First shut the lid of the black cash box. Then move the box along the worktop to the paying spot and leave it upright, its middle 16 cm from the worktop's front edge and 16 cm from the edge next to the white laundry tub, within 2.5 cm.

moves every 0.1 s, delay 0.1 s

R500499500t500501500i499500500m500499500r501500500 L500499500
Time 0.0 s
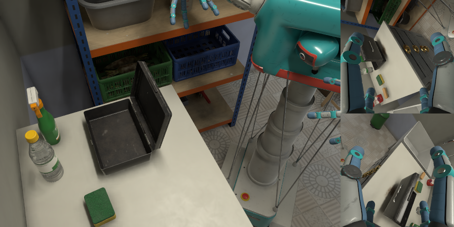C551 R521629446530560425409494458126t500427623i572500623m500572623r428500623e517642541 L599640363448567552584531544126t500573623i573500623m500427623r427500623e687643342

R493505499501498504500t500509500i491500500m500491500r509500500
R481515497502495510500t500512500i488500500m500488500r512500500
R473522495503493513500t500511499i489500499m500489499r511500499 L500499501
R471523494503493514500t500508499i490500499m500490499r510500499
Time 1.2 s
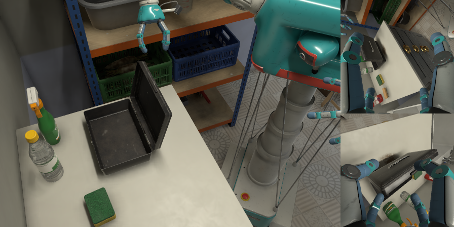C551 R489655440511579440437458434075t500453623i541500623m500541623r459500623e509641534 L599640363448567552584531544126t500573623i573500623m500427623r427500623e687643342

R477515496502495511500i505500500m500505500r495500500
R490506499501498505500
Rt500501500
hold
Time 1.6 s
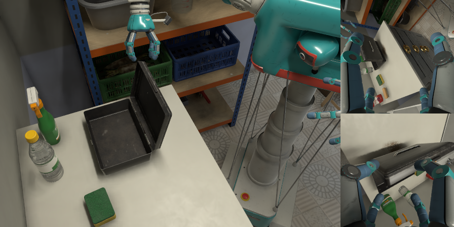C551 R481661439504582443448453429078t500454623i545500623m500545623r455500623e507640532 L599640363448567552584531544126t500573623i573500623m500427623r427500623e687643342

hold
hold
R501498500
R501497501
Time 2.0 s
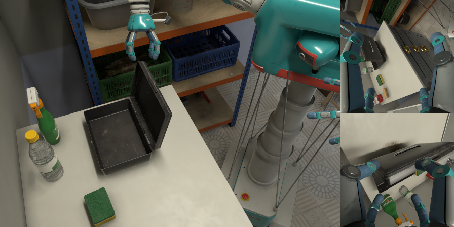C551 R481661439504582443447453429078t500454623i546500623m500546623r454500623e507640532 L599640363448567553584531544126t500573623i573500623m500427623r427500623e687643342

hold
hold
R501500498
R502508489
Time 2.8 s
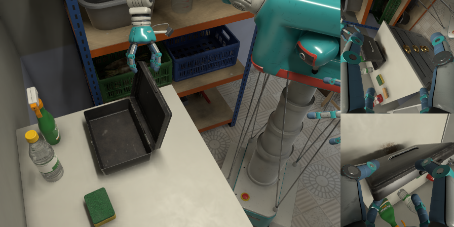C551 R482667430505582443445454430078t500454623i546500623m500546623r454500623e503638528 L599640363448567553584531544126t500573623i573500623m500427623r427500623e687643342

R483499484498513490500t500498500i503500500m500503500r497500500
R475496485498513489500
R469497485498513489500t500496500i504500500m500504500r496500500
R467499484498514488500t500496500i504500500m500503500r497500500
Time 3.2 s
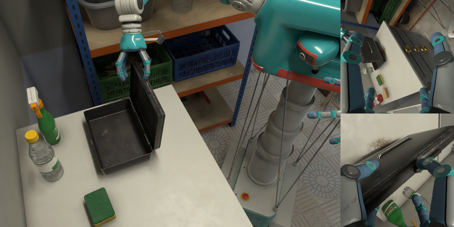C551 R473667423506580440427462443082t500453623i548500623m500548623r452500623e498634521 L599640363448567552584531544126t500573623i573500623m500427623r427500623e687643342

R467502484498514488500t500496500i504500500m500504500r496500500
R468505486498513488500t500496500i505500500m500504500r496500500
R468508487498513488500t500497500i505500500m500504500r496500500
R469510488499513488500t500496500m500504500r496500500
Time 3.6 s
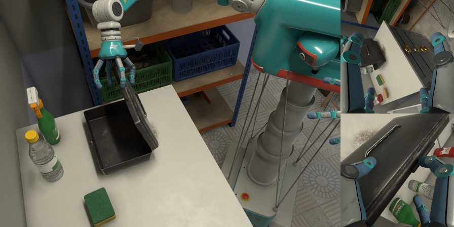C551 R459669416508577437411476460091t500448623i554500623m500552623r448500623e493630512 L599640363448567552584531544126t500573623i573500623m500427623r427500623e687643342

R470513489499513488500
R471517491499513487500t500496500i503500500m500505500r495500500
R473520492499513487500i502500500m500503500r497500500
R475522492499513487500t500495500i504500500m500505500r494500500
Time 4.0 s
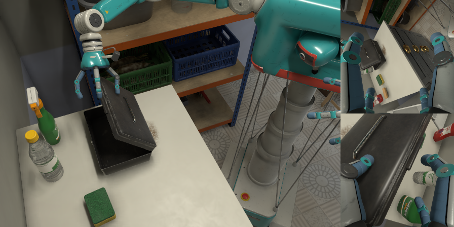C551 R446676411510574434403494479100t500443623i557500623m500557623r443500623e489634502 L599640363448567552584531544126t500573623i573500623m500427623r427500623e687643342

R477524493499512487500t500497500i502500500m500503500r496500500
R480524495499512487500t500495500i505500500m500505500r493500500
R483522497499512487500t500498500i503500500m500503500r496500500
R485515500500513487500t500496500i505500500m500504500r495500500
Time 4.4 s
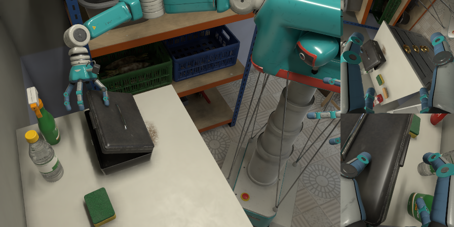C551 R436687408512571430401514496110t500438623i561500623m500561623r435500623e487644490 L599640363448567552584531544126t500573623i573500623m500427623r427500623e687643342

R485508504502513487500m500503500
R486504509503513488500
R487502514503512489500r502500501
R489501520503510491500r504500501
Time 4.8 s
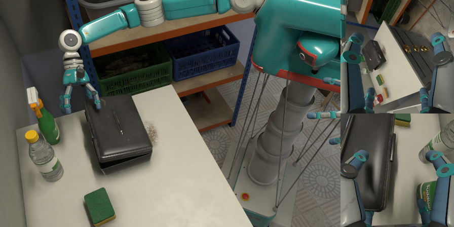C551 R429692410513570430406532515116t500435623i565500623m500564623r430500622e486647482 L599640363448567552584531544126t500573623i573500623m500427623r427500623e687643342

R493501523503507494500r505500501
R507504521504503500500r505500501
R521506518506500504500
R533510513506498506500r501500500
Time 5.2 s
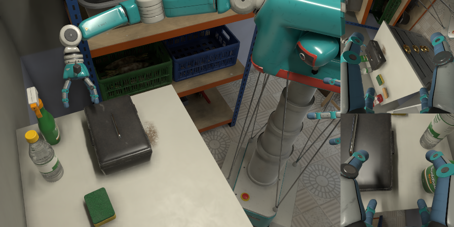C551 R429694419511573433410536524116t500435623i565500623m500565623r435500623e487646486 L599640363448567553584531544126t500573623i573500623m500427623r427500623e687643342

R540515507506497507500
R537515503506497506500
R520507501
hold
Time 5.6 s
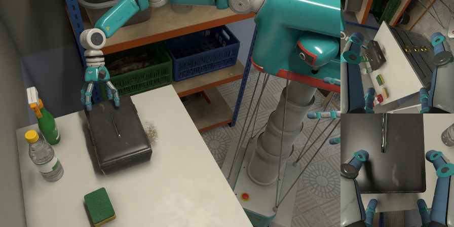C551 R444699422506580440406525524116t500435623i565500623m500565623r435500623e490639503 L599640363448567553584531544126t500573623i573500623m500427623r427500623e687643342

hold
hold
R503499495500501500500
R506499489500502500500
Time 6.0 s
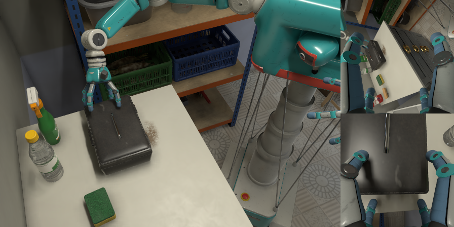C551 R444699422506580440406525524116t500435623i565500623m500565623r435500623e490639504 L599640363448567553584531544126t500573623i573500623m500427623r427500623e687643342

R510499484
R514499481499498500500
R520498474499496500500
R524498469499495500500
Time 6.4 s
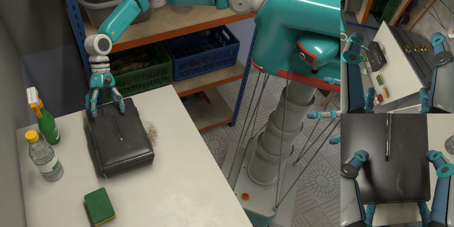C551 R449700414506580440406525524118t500435623i565500623m500567623r434500623e489639502 L599640363448567552584531544126t500573623i573500623m500427623r427500623e687643342

R526498466499495500500m500497501r502500501
R526499467499494500500m500496501
R526499467499494500500r501500500
R526498467499494500500m500495501
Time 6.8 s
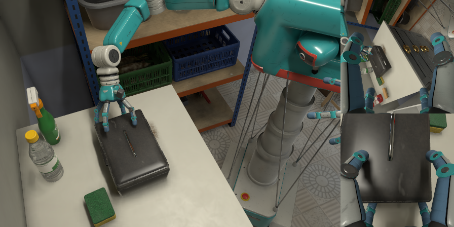C551 R460700400511579440405525516119t500435623i565500623m500568622r435500623e488642495 L599640363448567552584531544126t500573623i573500623m500427623r427500623e687643342

R527498468499494500500m500494501
R527498468499494500500
R528499469499495500500
R529499470499496500500m500495502
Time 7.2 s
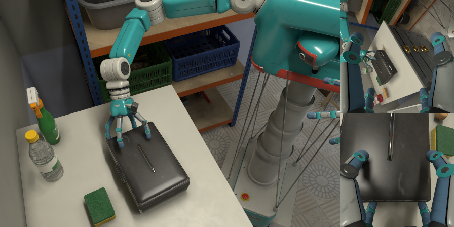C551 R471700385516579440404525507117t500435623i565500623m500566623r436500623e487647486 L599640363448567552584531544126t500573623i573500623m500427623r427500623e687643342

R530498471499496500500
R530498472499497500500
R529499474499498500500m500495501
R528499477
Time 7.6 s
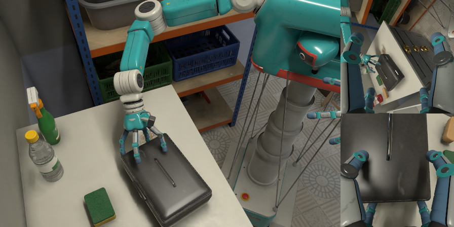C551 R484700372519578440403525503116t500435623i565500623m500565623r435500623e487651476 L599640363448567552584531544126t500573623i573500623m500427623r427500623e687643342

R523498482
R518498486
R512498491
R508499494m500498500
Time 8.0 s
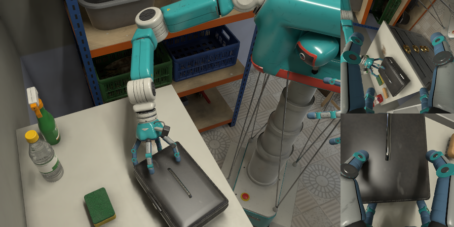C551 R493700364519578440403525502115t500435623i565500623m500563624r435500623e488653469 L599640363448567553584531544126t500573623i573500623m500427623r427500623e687643342

R504499498499500500500
Rm500499500
hold
R500498500
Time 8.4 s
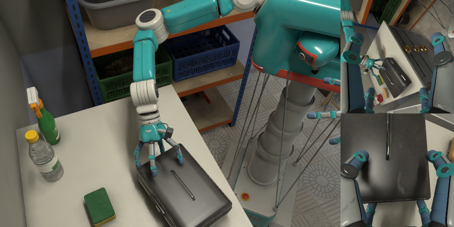C551 R495700363519578440403525502115t500435624i565500623m500563623r435500623e488654468 L599640363448567553584531544126t500573623i573500623m500427623r427500623e687643342

R499497501m500500501
R495493508
R491486516m500501500
R489476524502501502500
